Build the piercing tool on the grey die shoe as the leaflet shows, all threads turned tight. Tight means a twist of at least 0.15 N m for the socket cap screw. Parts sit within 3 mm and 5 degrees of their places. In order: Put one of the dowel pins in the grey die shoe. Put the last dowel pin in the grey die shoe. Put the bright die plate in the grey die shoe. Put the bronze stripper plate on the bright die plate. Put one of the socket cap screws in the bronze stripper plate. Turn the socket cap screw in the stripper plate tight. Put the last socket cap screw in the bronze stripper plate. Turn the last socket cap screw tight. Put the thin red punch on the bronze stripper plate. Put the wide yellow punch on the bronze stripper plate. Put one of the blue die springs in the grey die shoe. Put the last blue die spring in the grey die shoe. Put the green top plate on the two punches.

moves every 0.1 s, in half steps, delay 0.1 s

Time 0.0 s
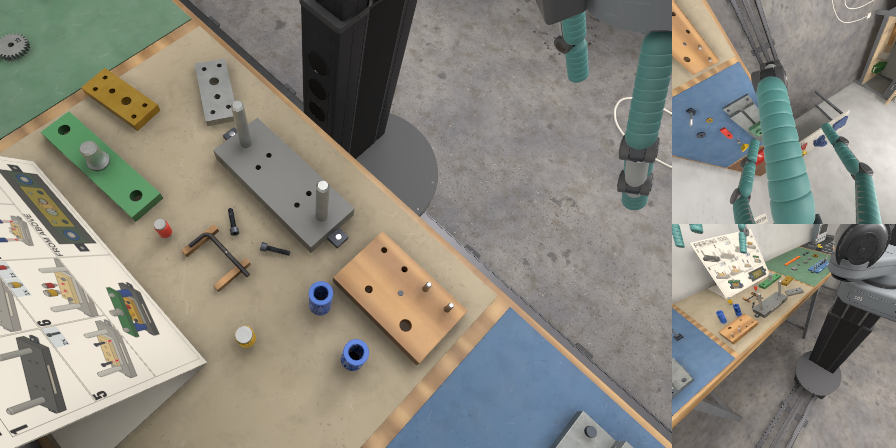C567 R563572303547588492539488591128e549505364

hold
R495506497
R488514496499498504490
R479524492499496509500
R474534492500492513476
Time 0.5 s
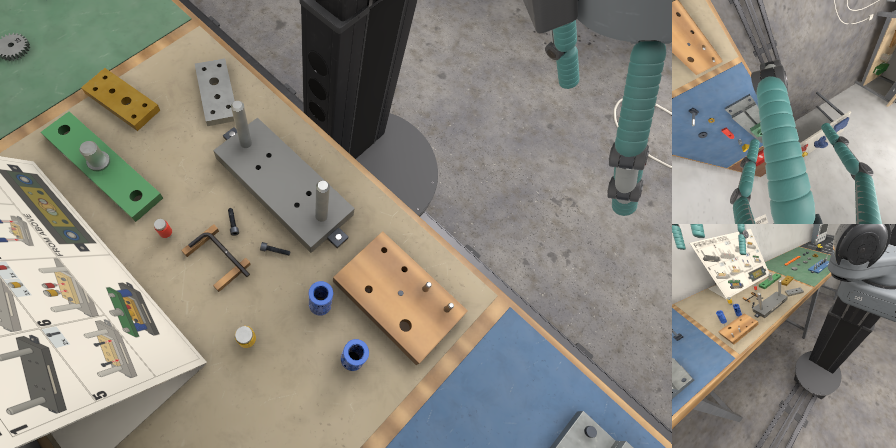C567 R561575302544589492538490592124e549505362

R472538490499492515500
R475534489498492513474
R479530492498492513500
R479528494498492513477
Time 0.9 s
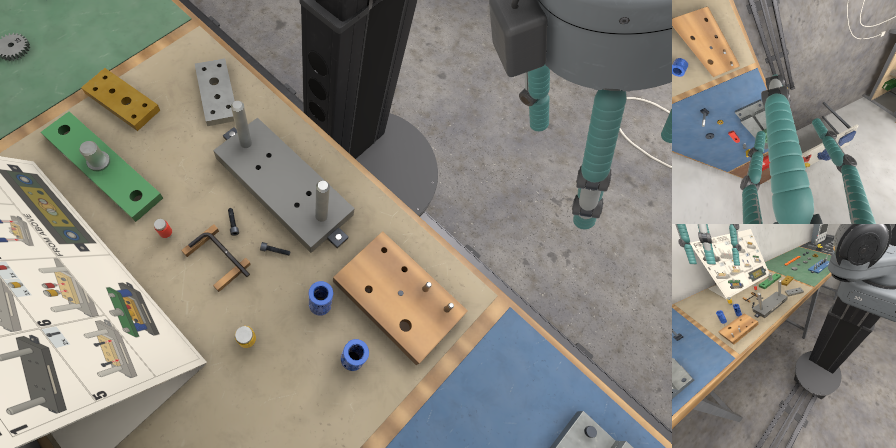C567 R555582299535593494533494594090e548507359

R482528496501492515500
R481526494501492515477
R483524493498492513500
R482526496500492513479
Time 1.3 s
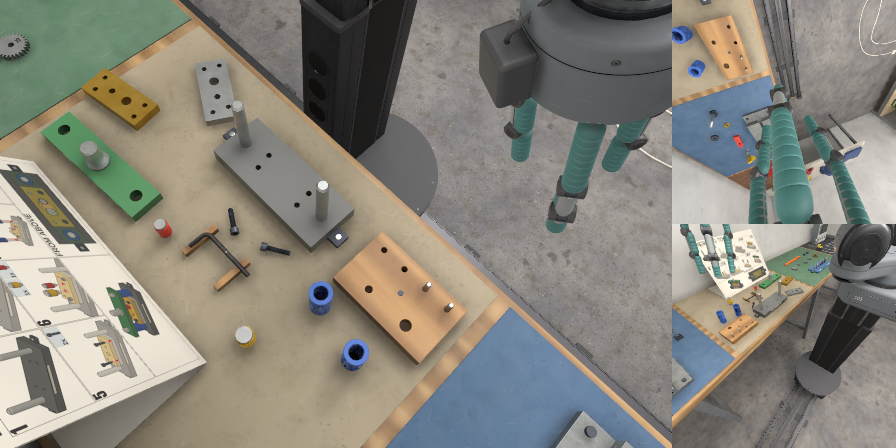C567 R551588298526596496527497596063e550508357

R482526496500492513500
R480526492501492515475
R480528492501492515500
R479532492501490515484
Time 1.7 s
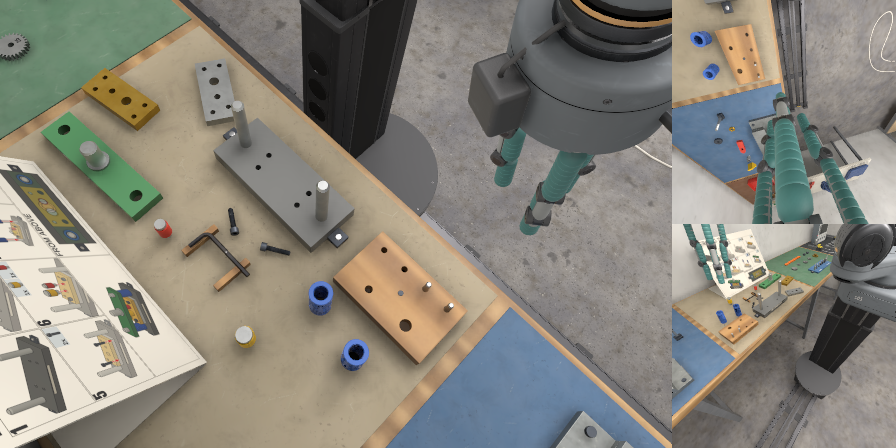C567 R547594297516599498521499598035e551509354

R474538492501490516500
R470546491502488518500
R470548491502490518500
R474544492501492515500
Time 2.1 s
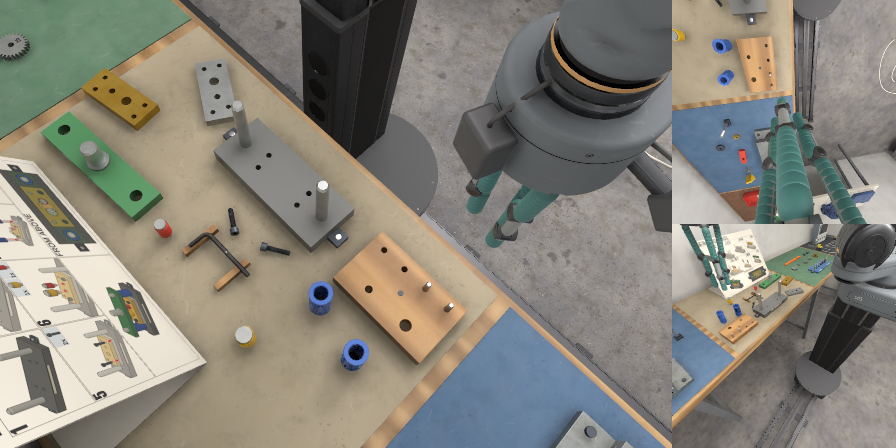C567 R541604295504600500513499599028e552512349

R484528495501494508500
R493510498
R497502499
hold
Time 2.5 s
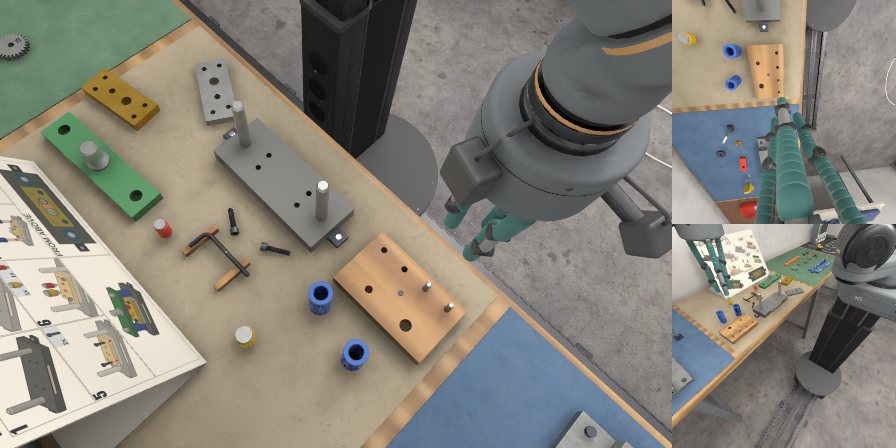C567 R539608294500600500511499599028e552514347

hold
R500502500
R500512500e501510502
R500524500e501524502
R500536500e501536502
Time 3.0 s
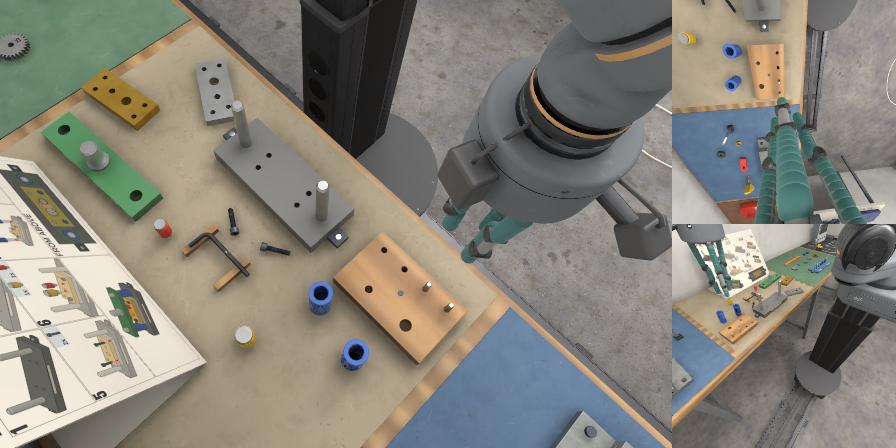C567 R538611294500600500511500599028e552516347

R500544500e500540500
R500548500e500542500
R500546500e502542499
R500540500e501538502
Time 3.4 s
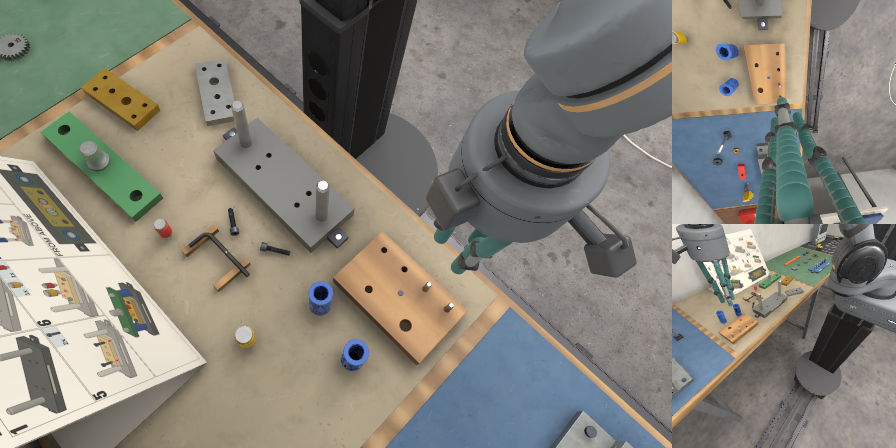C567 R538621294500600500511500599028e552525347

R502538499e501536502
R500536500e501536502
R500538500e501538502
R500538500e501538502
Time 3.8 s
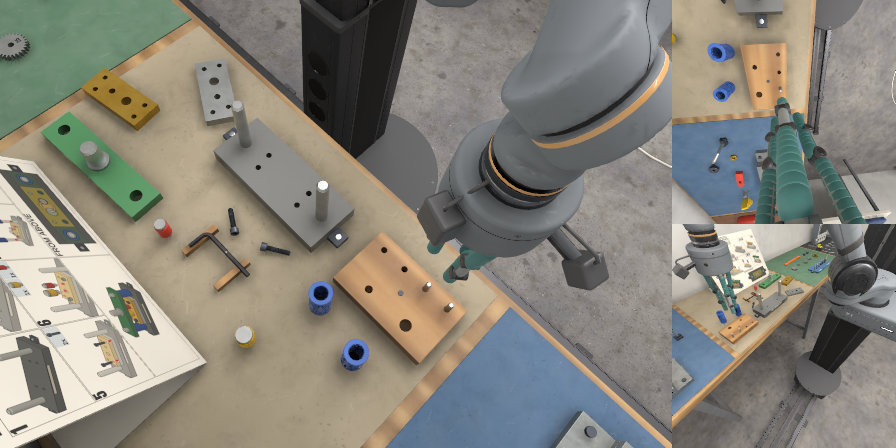C567 R539629294500600500511500599028e552534347

R500540500e501538502
R500536500e501538502
R500538500e501540502
R500538500e501540502
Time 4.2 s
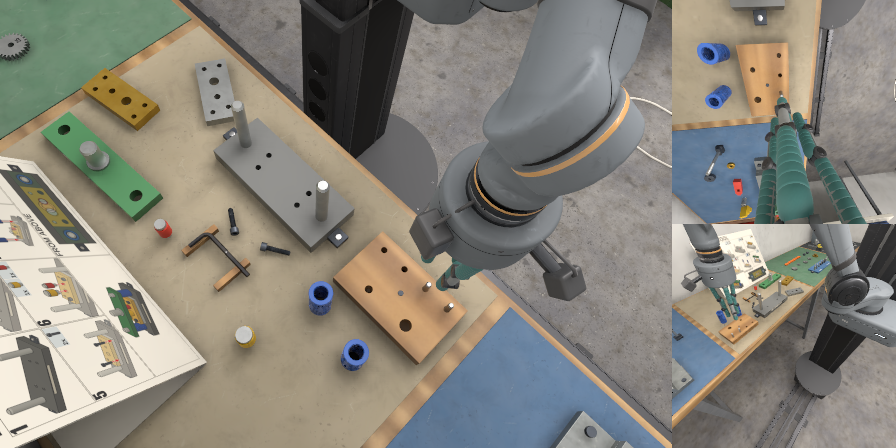C567 R539638294500600500511500599028e552542347

R500540500e501540502
R500542500e500540500
R500540500e500540500
R500534500e501538502
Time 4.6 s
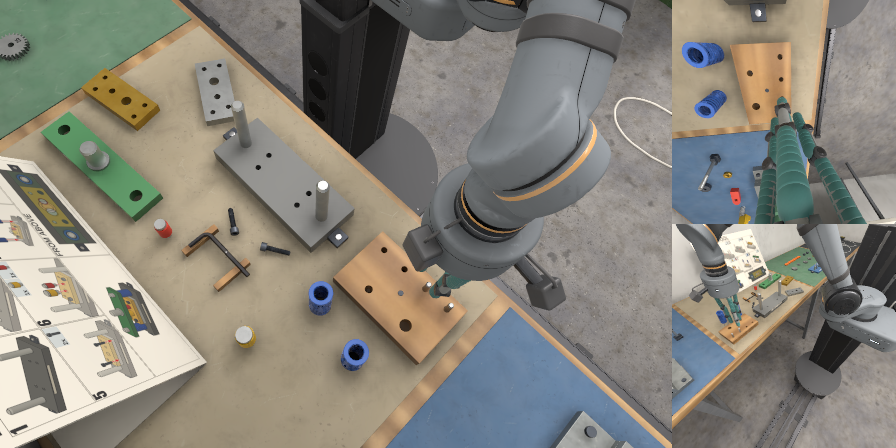C567 R539647294500600500511500599028e552551347

R500524500e499534504
R500514500e499520504
R500504500
hold
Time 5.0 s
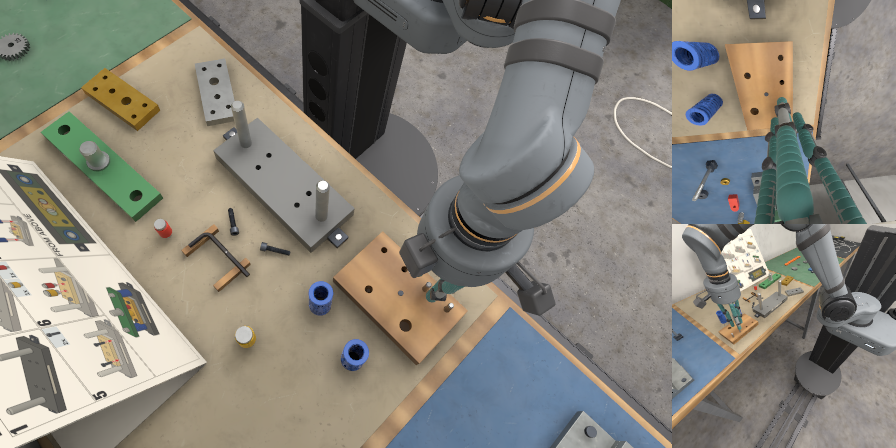C567 R539650294500600500511500599028e552556347

hold
hold
R500504500
R500518500
R502532499
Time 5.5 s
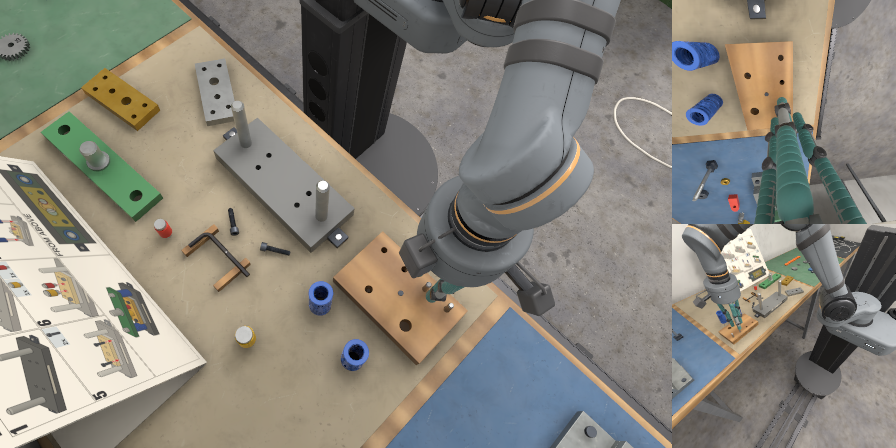C567 R539650294500600500511500599028e552556347

R502534499498500501500
R500530500
R500522500
R500514500
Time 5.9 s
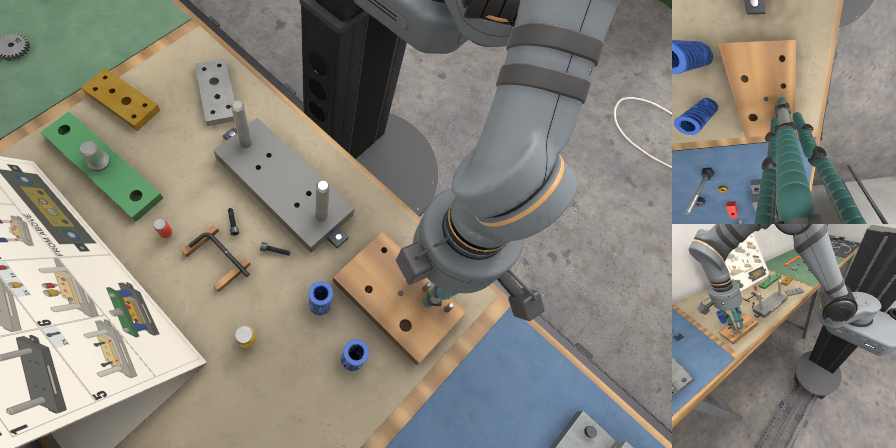C567 R539657294500600500511500599028e552558345

hold
hold
R500500500500500500472
hold
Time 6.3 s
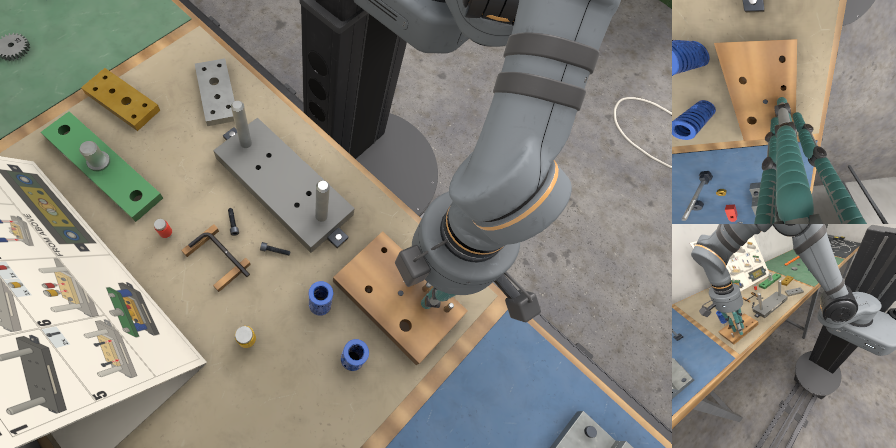C567 R539659294500600500511500599028e552558345

hold
hold
hold
hold
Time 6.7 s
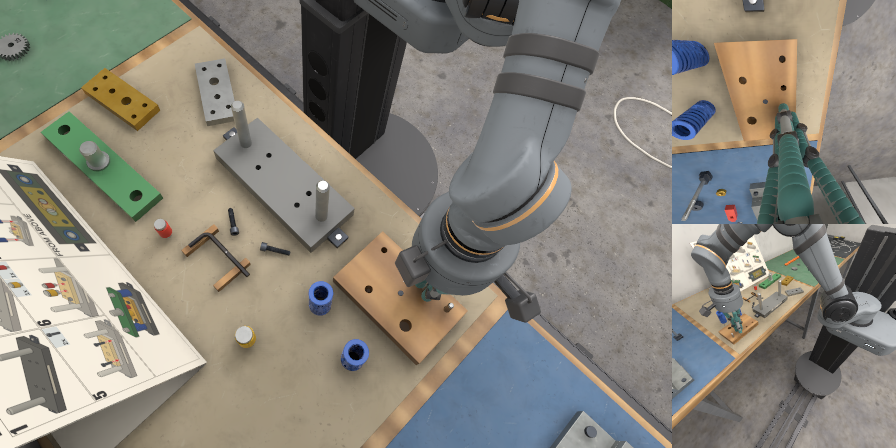C567 R539659294500600500511500599007e552558345

hold
hold
hold
hold
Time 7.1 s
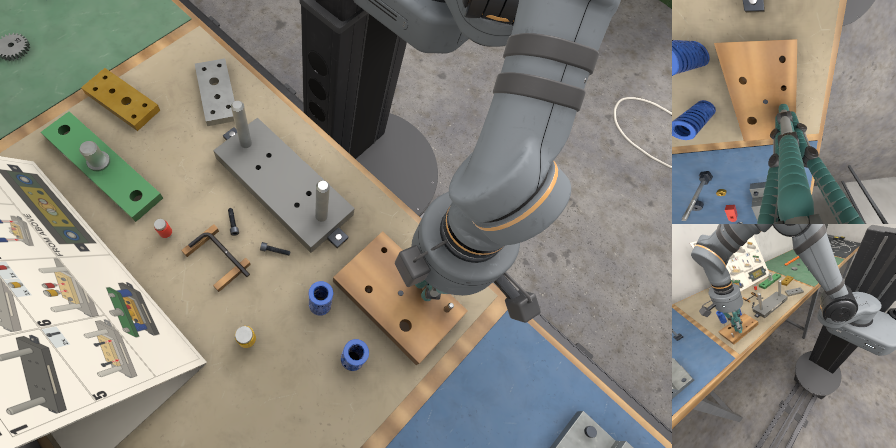C567 R539659294500600500511500599006e552558345

R500482500
R498462501
R495452504498500501500
R488452508494500502500
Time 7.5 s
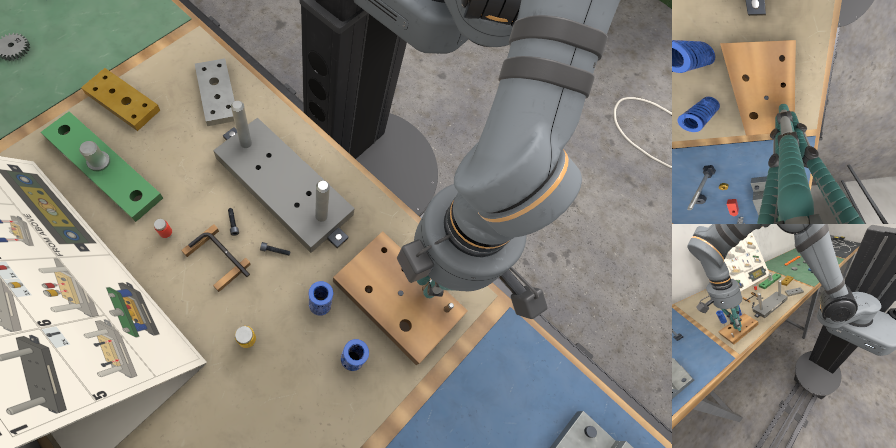C567 R538652294500600499511501599006e552556348

R469446521487500506500
R446440535480500511500
R438440542473502515500
R435442540472502518500
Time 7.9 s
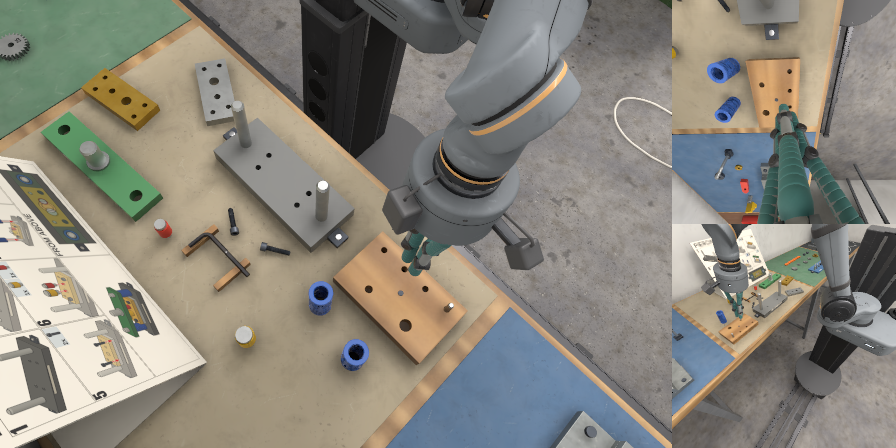C567 R528639300493598483510517598006e554547364

R434442541473500521500
R430442544475500521500
R427444547483502518500
R424448550494502513500
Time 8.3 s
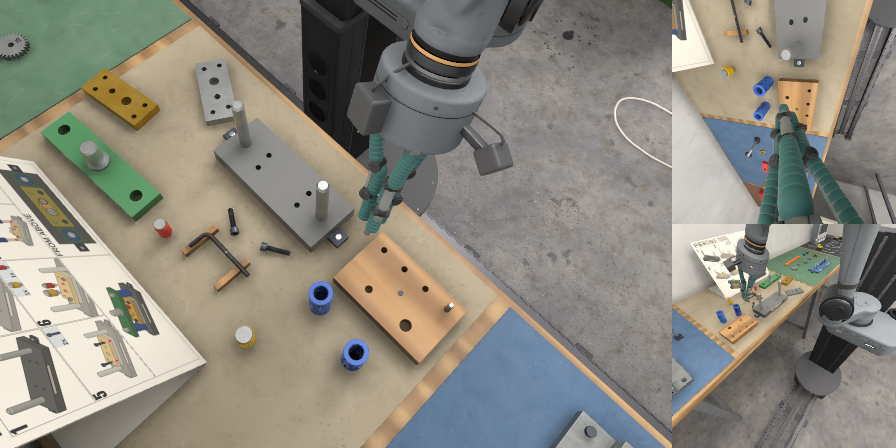C567 R513627310478591465507537593006e559543383

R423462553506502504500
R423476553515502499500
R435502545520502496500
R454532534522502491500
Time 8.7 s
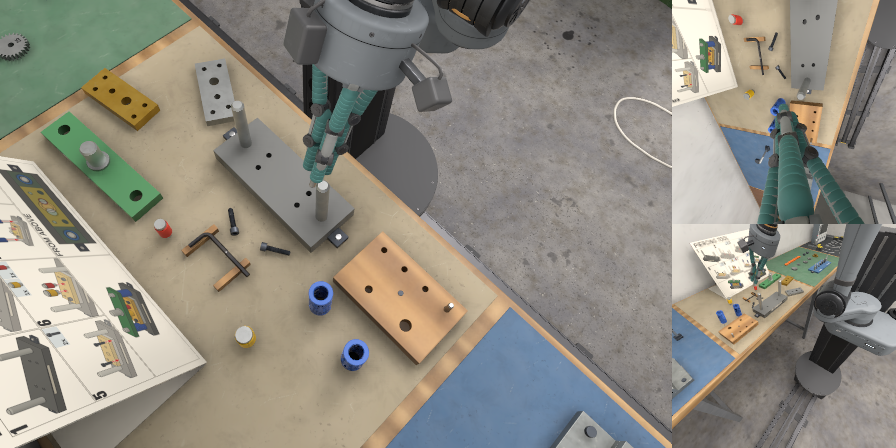C567 R497621321477594473508530595006e553543384

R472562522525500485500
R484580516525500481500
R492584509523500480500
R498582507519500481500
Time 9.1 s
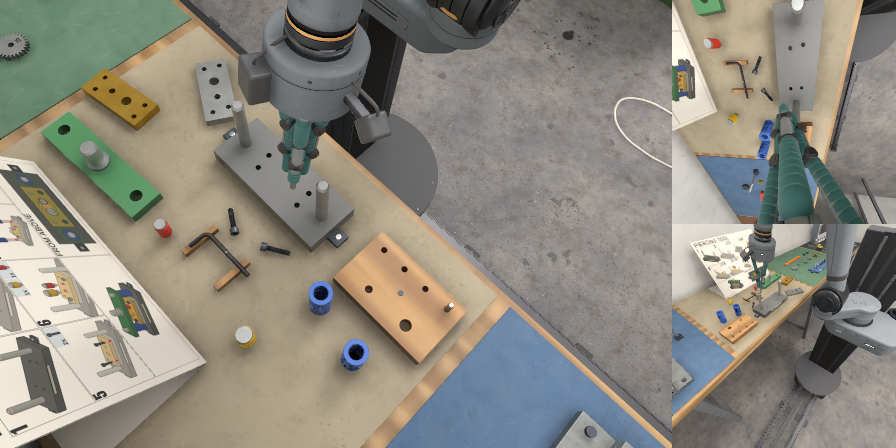C567 R493635325488599489510512599001e542544375

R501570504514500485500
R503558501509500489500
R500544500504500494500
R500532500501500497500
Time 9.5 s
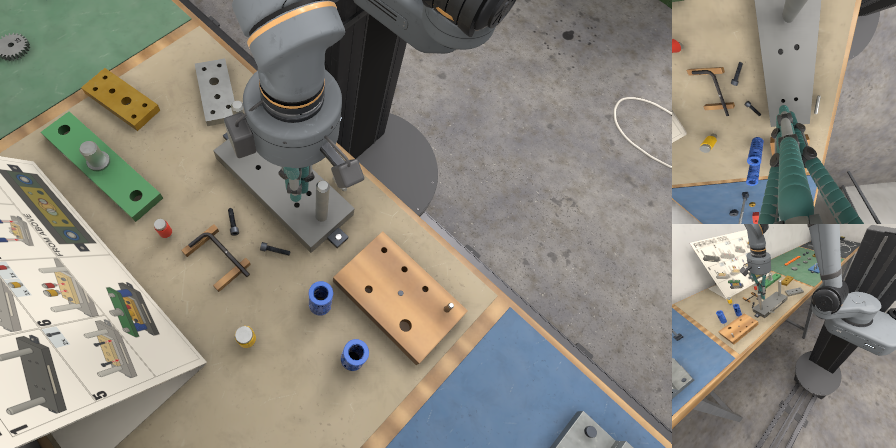C567 R493651326500600499511501599002e529550364

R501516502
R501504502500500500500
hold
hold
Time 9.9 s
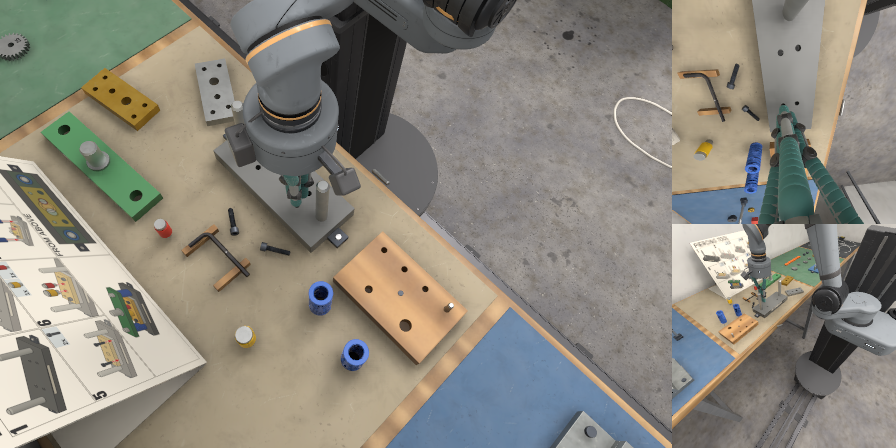C567 R493653326500600500511500599002e529550363

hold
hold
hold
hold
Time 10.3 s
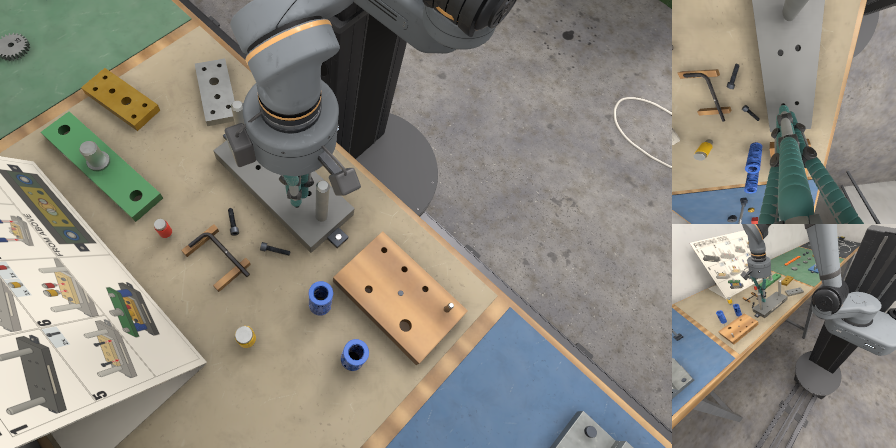C567 R493653326500600500511500599002e529550363

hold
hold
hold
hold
